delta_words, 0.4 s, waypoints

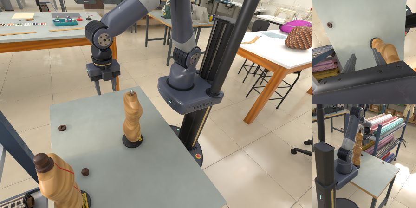R -171 392 530, -3 100 8, 85 -1 52, 52. Base. Camera 1448, 6 65 76, 100 -9 0

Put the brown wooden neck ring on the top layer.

R left 119 down 101 away 5 tipaway 6 ccw 4 tipleft 4 B500500500
